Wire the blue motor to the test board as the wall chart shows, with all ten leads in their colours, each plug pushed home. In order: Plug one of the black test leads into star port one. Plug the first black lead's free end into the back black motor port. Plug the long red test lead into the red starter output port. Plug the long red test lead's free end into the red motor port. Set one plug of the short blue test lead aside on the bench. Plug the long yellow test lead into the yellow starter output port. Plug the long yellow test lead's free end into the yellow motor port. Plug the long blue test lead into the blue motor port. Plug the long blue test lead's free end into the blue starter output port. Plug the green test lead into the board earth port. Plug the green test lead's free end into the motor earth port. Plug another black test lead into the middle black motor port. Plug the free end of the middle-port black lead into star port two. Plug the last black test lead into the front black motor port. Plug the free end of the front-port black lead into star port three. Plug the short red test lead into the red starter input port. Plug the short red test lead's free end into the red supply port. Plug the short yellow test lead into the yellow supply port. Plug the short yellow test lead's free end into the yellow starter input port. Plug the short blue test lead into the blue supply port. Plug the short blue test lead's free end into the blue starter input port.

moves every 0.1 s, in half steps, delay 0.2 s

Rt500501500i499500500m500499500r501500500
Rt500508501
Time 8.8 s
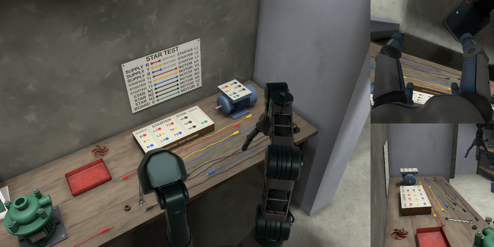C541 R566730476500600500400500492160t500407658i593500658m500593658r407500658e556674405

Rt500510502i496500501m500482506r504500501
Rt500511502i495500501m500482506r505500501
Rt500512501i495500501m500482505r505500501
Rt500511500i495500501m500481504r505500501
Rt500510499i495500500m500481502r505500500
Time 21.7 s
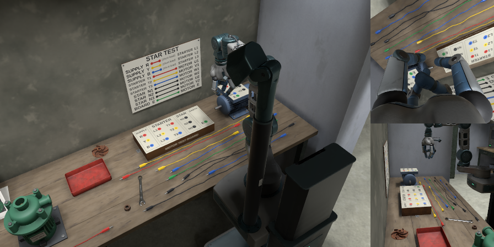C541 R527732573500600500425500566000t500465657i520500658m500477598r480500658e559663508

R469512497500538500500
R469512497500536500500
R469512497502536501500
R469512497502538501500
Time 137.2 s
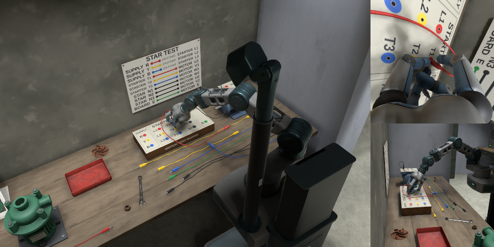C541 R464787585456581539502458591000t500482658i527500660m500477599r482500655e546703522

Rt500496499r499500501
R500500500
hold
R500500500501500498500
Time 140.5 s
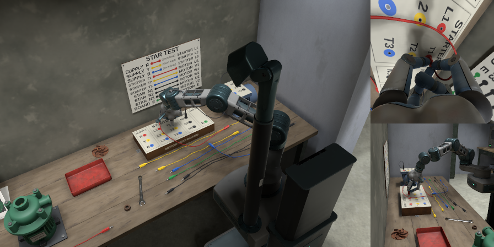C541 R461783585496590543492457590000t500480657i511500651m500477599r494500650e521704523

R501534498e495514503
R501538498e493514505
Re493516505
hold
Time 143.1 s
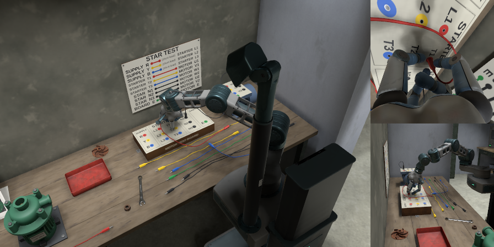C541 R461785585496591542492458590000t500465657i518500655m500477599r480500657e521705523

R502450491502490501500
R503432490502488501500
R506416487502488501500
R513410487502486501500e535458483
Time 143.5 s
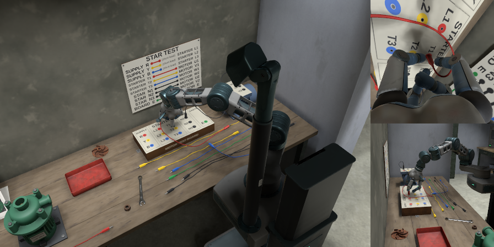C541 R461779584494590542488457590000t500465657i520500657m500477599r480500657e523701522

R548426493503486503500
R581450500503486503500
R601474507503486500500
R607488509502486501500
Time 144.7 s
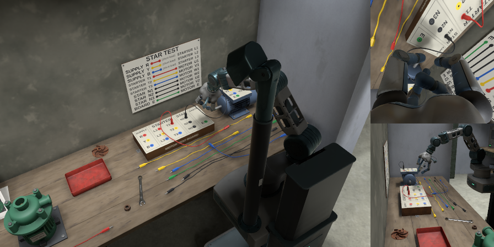C541 R512757585478587545465450579000t500465657i520500657m500477599r480500657e572678505

R575562508503486503500
R550590505504486501500
R533606504504488501500e504538527
R527602502504490501500e501544527
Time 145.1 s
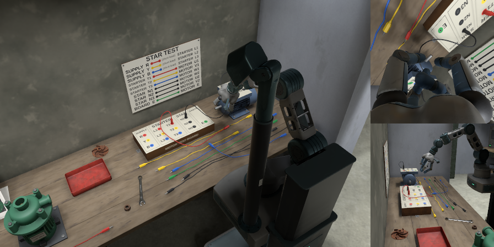C541 R532764587472585545457447573000t500465657i520500657m500477599r480500657e583676503

R521580500504492501500
R513554500503494500500
R504528501
hold
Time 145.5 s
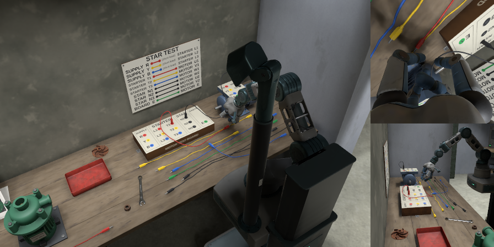C541 R537784587468583545452445568000t500465657i520500657m500477599r480500657e583684508

R500500500
hold
R500500500t500511500i493500500r507500500
Rt500511503
Rt500518497i493500500r507500500
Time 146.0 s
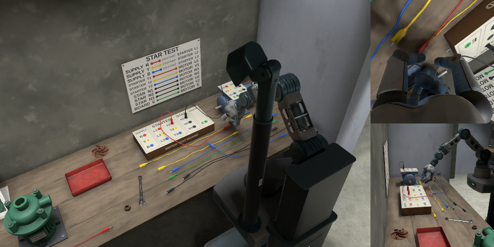C541 R538788587468583545451444567000t500465657i520500657m500477599r480500657e583685510

Rt500521493
Rt500523490
Rt500520491
Rt500519490
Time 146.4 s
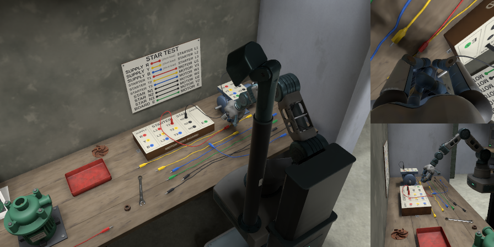C541 R538788588468583545451444567000t500486655i513500658m500477599r487500657e583685510

Rt500519488
hold
hold
R497510503
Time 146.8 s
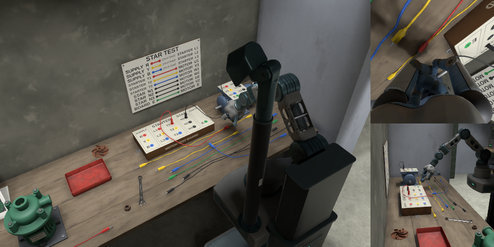C541 R538788588468583545451444567000t500507645i513500658m500477599r487500658e583685510

R495524506
R492538509500500503500
R492546509
R495540509
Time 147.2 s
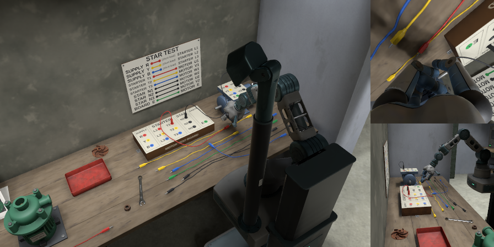C541 R538790588468583545451444567000t500510643i512500658m500478598r488500657e582687512

R498532506
R499524502
R500520500
R500516500
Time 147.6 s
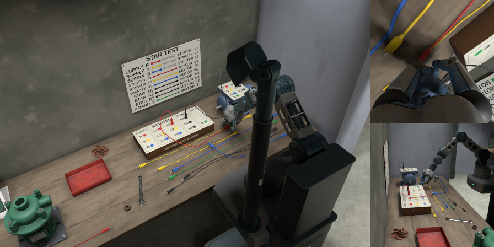C541 R536798590467583545452444567000t500510643i512500658m500478598r488500657e581692517

R500516500
R501512496
R506506490
R510502482500504500500
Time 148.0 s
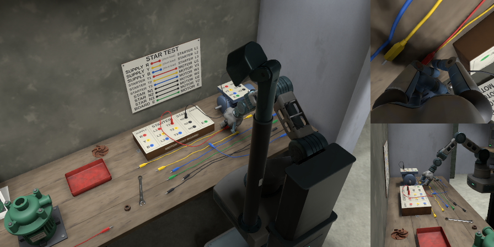C541 R536802590467583545452444567000t500510643i512500658m500478599r488500657e580694518

R511498481500510500500
R511498478500514500500
R511498478500514500500
R508488484500512500500e498488475
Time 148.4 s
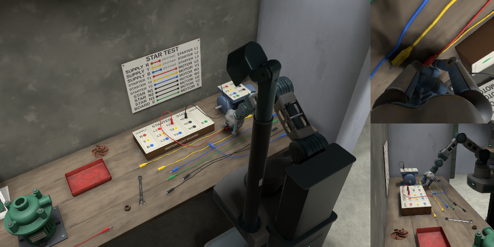C541 R538803587468583547454444569000t500510642i512500658m500478599r488500657e580693516

R506476490498510499500e499484476
R501462498e505478475
R496454505500502500500
R496460507
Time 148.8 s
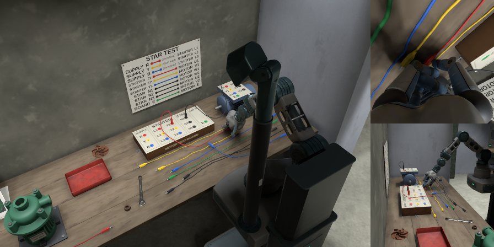C541 R540801583473583549461444573000t500510642i512500658m500478599r488500657e579690511

R496472505
hold
R500496500
hold
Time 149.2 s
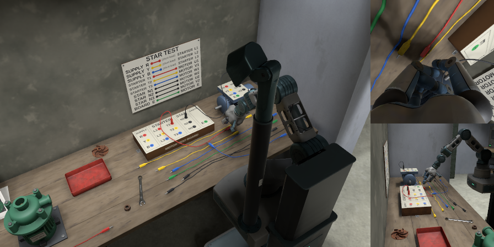C541 R540792584473583549461444573000t500510642i512500658m500478599r488500657e580686508

hold
Rt500496505i507500500r493500500
Rt500477515
Rt500484506i507500500r493500500
Rt500487503
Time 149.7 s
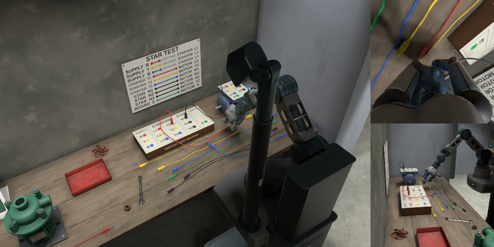C541 R540792584473583549461444573000t500509644i513500658m500478599r487500657e581686508

Rt500486502
Rt500482504
Rt500482504
Rt500484503
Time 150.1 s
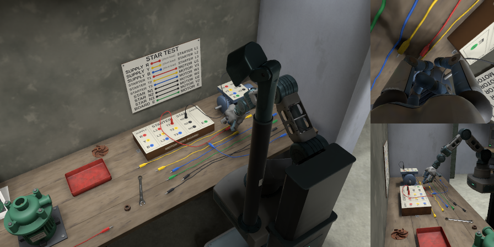C541 R540792584473583549461444573000t500488653i520500658m500477598r480500657e580686508

hold
hold
hold
hold
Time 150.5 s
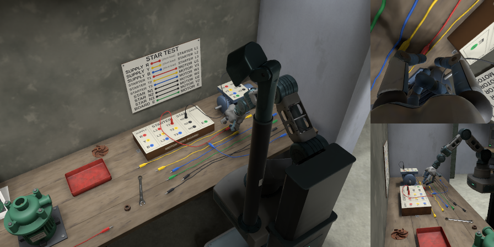C541 R540792584473583549461444573000t500467658i520500658m500477598r480500657e580686508

R499500502499494494500
R499500502499486489500
R496498502498478483500
R496498502498474480500
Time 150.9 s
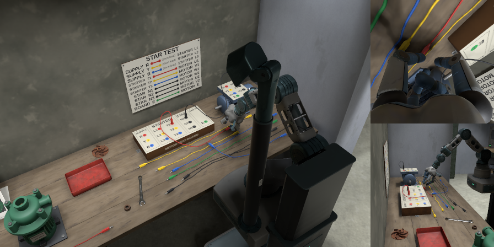C541 R539792584474584548457445572000t500465658i520500658m500477598r480500657e580686508

R496498502497470479500
R496498502497470479500
R496498502497470479500
R494498501494468479500
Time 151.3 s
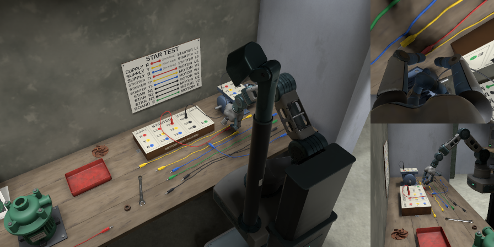C541 R539792585477588542437454562000t500465658i520500658m500477598r480500657e579685511

R495498503494468479500
R495498503495468481500
R496500502494468482500
R496498502493466484500e495510512
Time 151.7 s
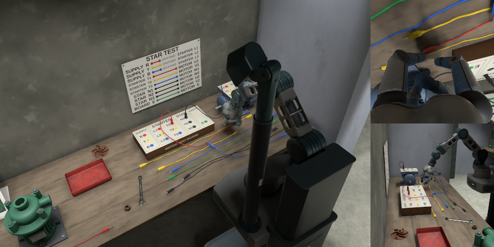C541 R538791585482592534418467546000t500465658i520500658m500477598r480500657e578685514

R496498502493466484500
R494498501494466485500
R495500503494466485500
R496500502493466486500
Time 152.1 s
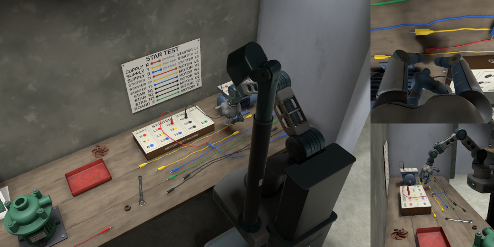C541 R537791585486596525405479525000t500465658i520500658m500477598r480500657e576687517

R494498501493466486500
R496498502490466487500
R495498503490466487500
R496498502491466489500
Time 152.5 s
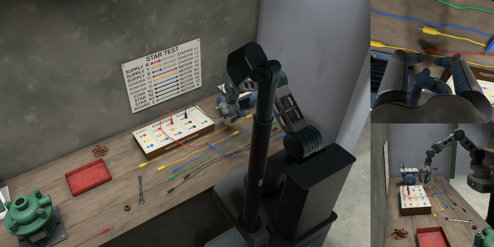C541 R536791585490598517400490500000t500465658i520500658m500477598r480500657e574687521

R496498502491466489500
R496498502491466489500
R495500503489466491500
R496500502491466492500
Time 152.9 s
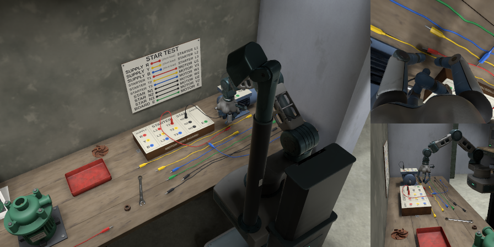C541 R535790585495600508403497475000t500465658i520500658m500477598r480500657e571689526

R496498502492474494500
R497498500495484496500
R497500500496492499500
hold
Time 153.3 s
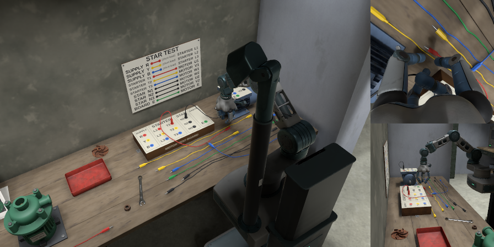C541 R535790585500600501411500455000t500465658i520500658m500477598r480500657e568690530

R500500500500500500500
hold
hold
hold
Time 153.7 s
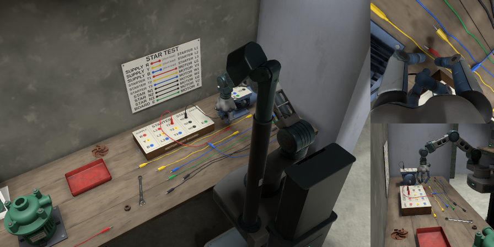C541 R534790585500600500412500453000t500465658i520500658m500477598r480500657e568691531

hold
R504508498504494495500
R509516495509488489500
R512526489513484482500
R513532490514480477500e470510480
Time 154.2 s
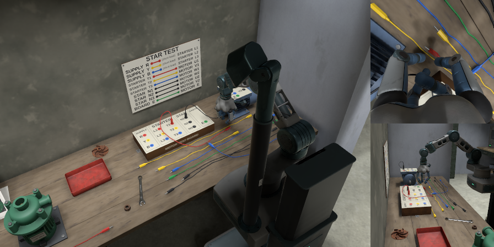C541 R535791585502600502413503451000t500465658i520500658m500477598r480500657e567691531

R512538492512482479500e469516487
R511540493509488486500
R504534495506494492500
R500524497503498497500
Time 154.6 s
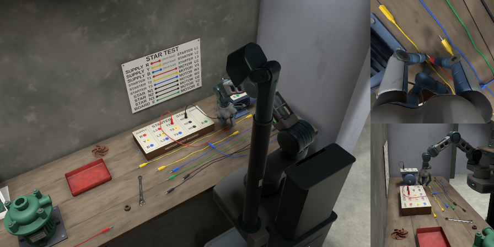C541 R538799583515598511421518441000t500465658i520500658m500477598r480500657e562692528

R502514494
R508506491
R512502486
R513500485
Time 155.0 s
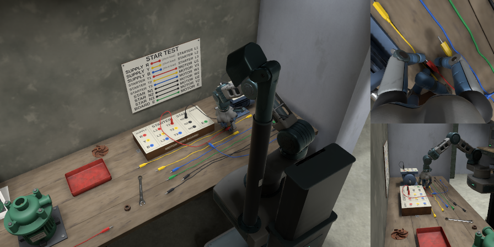C541 R539803582516598513423521440000t500465658i520500658m500477598r480500657e560694528

R512500486
R509500486
R506500492
hold
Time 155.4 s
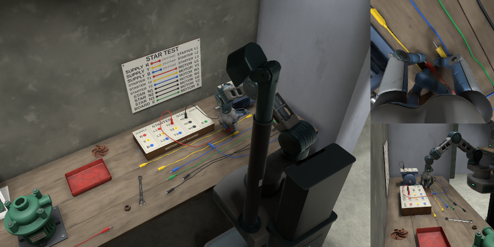C541 R542803579516598513423521440000t500465658i520500658m500477598r480500657e561693526

hold
hold
R499484502494500508500
R493466505487500515500
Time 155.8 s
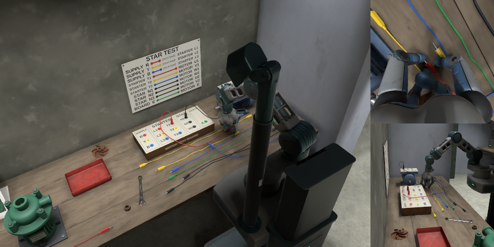C541 R542803579516598513423521440000t500465658i520500658m500477598r480500657e562693526

R482450516485500518500
R467446524485500518500
R465456526488500514500e513504519
R476470519492502509500
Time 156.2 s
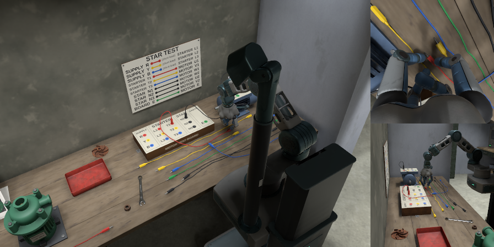C541 R539796581506600505421508439000t500465658i520500658m500477598r480500657e566690527

R488486508
R495496503497500503500
hold
hold
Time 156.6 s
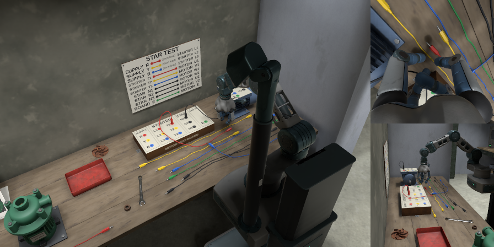C541 R534790584501600500421501439000t500465658i520500658m500477598r480500657e568691530

hold
hold
hold
R511520493504500495500
R522540487508500491500
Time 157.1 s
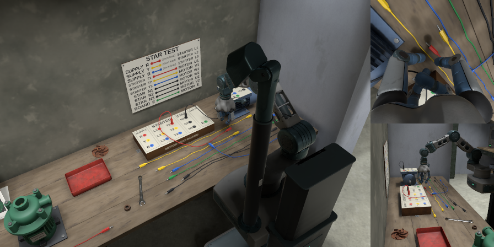C541 R534790584500600500421500439000t500465658i520500658m500477598r480500657e568691530

R521550484508502491500
R517550488505502494500
R508542494503500497500
R501528498
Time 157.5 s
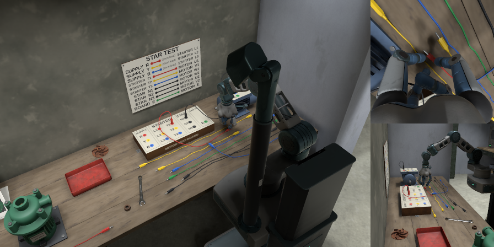C541 R538798581505600504420506440000t500465658i520500658m500477598r480500657e567692529

R498518499
R500512500
R501510498t500501499
hold
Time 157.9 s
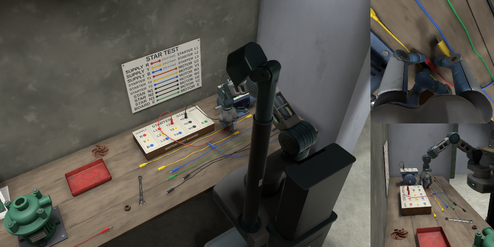C541 R539804581506600505421508440000t500465658i520500658m500477598r480500657e565694530

Rt500499500
Rt500499501
Rt500499502
Rt500499503
Rt500495503i496500500r507500500
Rt500492502r516500492
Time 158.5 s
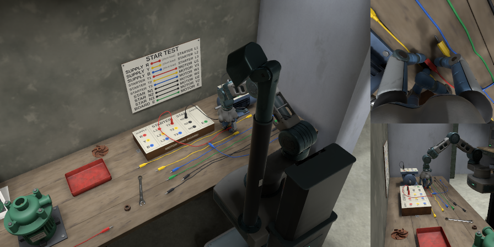C541 R539804581506600505421508440000t500466657i520500657m500477598r480500657e565694530

Rt500490501r516500492
Rt500491499i498500500r515500491
Rt500498497i497500500r515500491
Rt500504498i495500500r515500491
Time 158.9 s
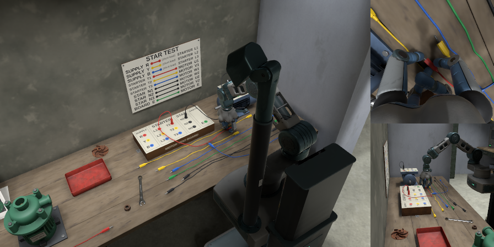C541 R539804581507600505421508440000t500459659i517500657m500477598r488500654e565695530

R501508498t500507500i492500499r515500491
Ri490500498r514500490
Ri488500496r514500490
Rt500502500i486500493
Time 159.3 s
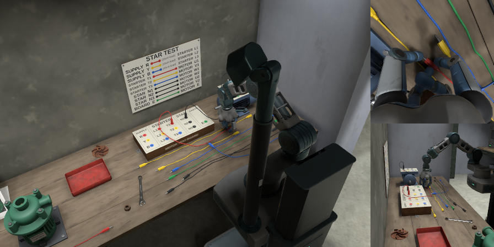C541 R539804581506600505421508440000t500460657i519500659m500477598r493500652e565694530

hold
Rt500502499
Rt500502499i485500493
R503506497t500502499i484500492
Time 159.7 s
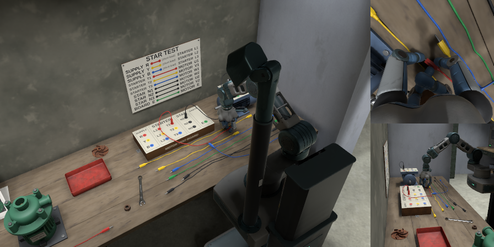C541 R539804581506600505421508440000t500463658i519500659m500477598r495500650e565695530

R501492498
R501472498
R499456502t500498501i495500497
R499458502t500497502i492500496
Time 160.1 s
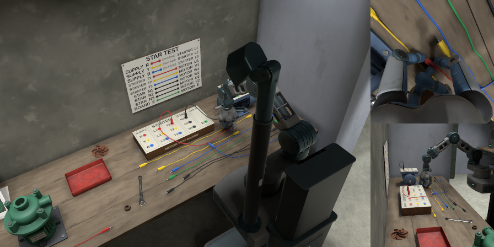C541 R539803581506600504421507440000t500464657i519500659m500477598r495500650e565694530

R499474502t500496502i489500494
Rt500498501i484500493r509500493e502502494
Rt500500499r510500492
Rt500503499r511500492
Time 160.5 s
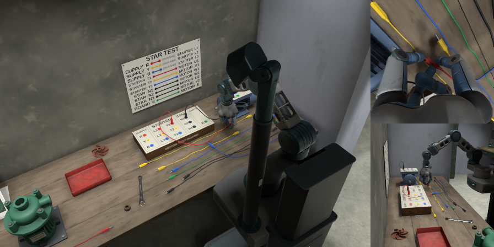C541 R538795581506600505421507440000t500462658i523500660m500477598r499500647e567690528

hold
hold
hold
Rt500504500
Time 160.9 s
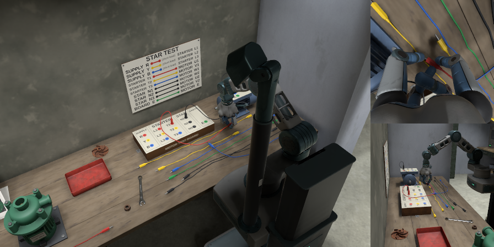C541 R538795581506600504421507440000t500463658i523500660m500477598r500500647e567691528

Rt500510503
Rt500509503
Rt500505502
Rt500500501
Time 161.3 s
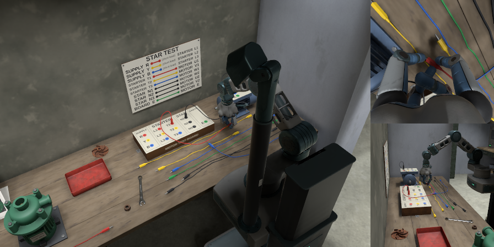C541 R538795581506600504421507440000t500467659i523500660m500477598r500500647e567691528

Ri482501492r508501494
Ri482501492r507501495
hold
hold
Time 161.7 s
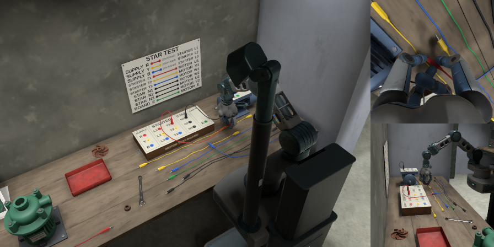C541 R538795581506600504421507440000t500470662i523500660m500477598r501500646e567691528

hold
hold
hold
hold
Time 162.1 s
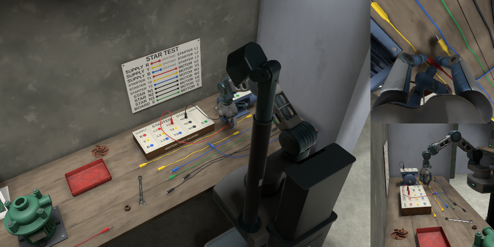C541 R538795581506600504421507440000t500470662i522500660m500477598r502500645e567691528

hold
Rt500515496
hold
Rt500520493
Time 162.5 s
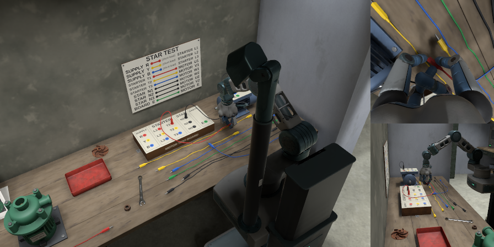C541 R538795581506600504421507440000t500470662i521500660m500477598r502500645e567691528

Rt500522490
Rt500522488
Rt500514491
hold
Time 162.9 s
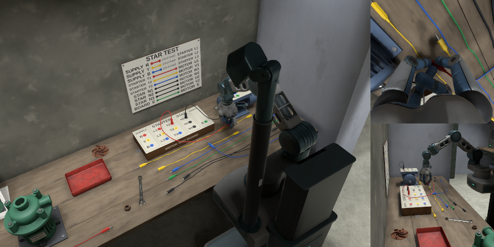C541 R538795581506600504421507440000t500488657i522500660m500477598r503500645e567691528

Rt500495502
hold
hold
Rt500497501
